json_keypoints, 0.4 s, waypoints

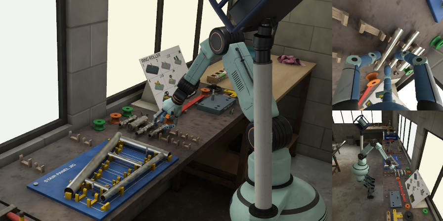R 525 -229 881, 47 0 -88, 88 0 47, 36, tips 0 -27 146, 22 13 146, -23 13 146. Base. Camera -382 1378 1707, 45 -81 -38, -86 -51 7
{"arm": {"points": [468.5, -229.8, 986.6, 499.8, -229.2, 867.4, 549.7, -229.3, 893.9], "thumb": [0.0, -26.6, 146.5], "index": [22.5, 13.0, 146.1], "middle": [-22.6, 13.0, 146.1]}, "base": [0.0, 0.0, 0.000]}

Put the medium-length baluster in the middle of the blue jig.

{"arm": {"points": [486.0, -230.5, 955.2, 516.5, -229.7, 835.6, 567.4, -229.8, 862.4], "thumb": [0.0, -26.7, 146.5], "index": [22.8, 13.1, 146.2], "middle": [-22.8, 13.2, 146.2]}, "base": [0.3, 0.4, 0.000]}
